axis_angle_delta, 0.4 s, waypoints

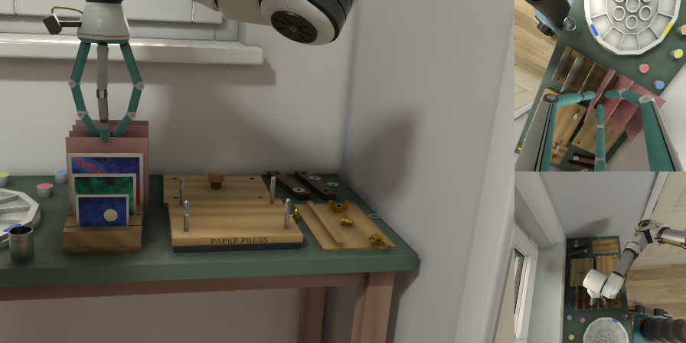R 452 -114 147, 0 1 -100, 98 20 0, 23, tips 0 -18 199, 16 9 199, -16 9 199. Base. Camera -451 -380 380, 95 2 -30, 4 -100 5

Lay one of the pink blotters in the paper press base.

position: -0.2 -0.1 -1.0; rotation: -0.20 -0.83 -0.52 0.1; gripper: 2.3; thumb: 0.0 0.0 0.0; index: 0.0 0.0 0.0; middle: 0.0 0.0 0.0
base: 0.0 0.0 0.0
